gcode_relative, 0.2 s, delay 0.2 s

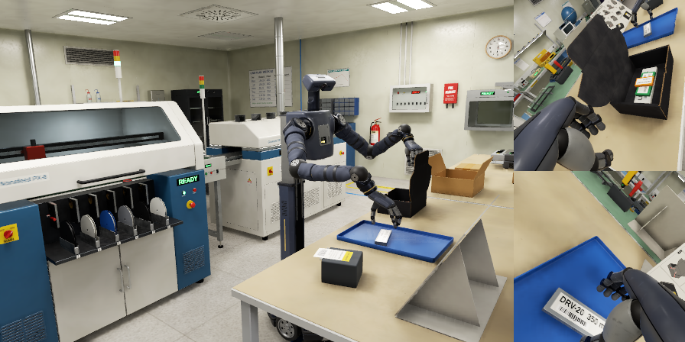R 651 -454 922, -1 0 -100, 97 23 -1, 70, tips 15 4 124, 21 89 125, 4 89 125, -13 90 122, -27 91 109. L 527 255 1042, 9 -10 -99, -71 70 -14, 30, tips 15 -24 124, 21 -69 125, 4 -70 125, -12 -69 122, -28 -72 109. Base. Camera 1191 -1885 1428, -63 75 -19, 77 64 -3

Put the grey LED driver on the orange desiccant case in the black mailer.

T1 G91 G1 X0.2 Y-0.5 Z-20.5 A0.0 B0.0 C0.0 S50.8
T1 M100 (thumb) 0.1 10.8 0.0
T1 M100 (index) 0.0 -6.1 0.0
T1 M100 (middle) 0.0 -2.3 0.0
T1 M100 (ring) 0.0 -2.4 0.0
T2 G91 G1 X0.0 Y0.0 Z0.0 A0.0 B0.0 C0.0 S29.9
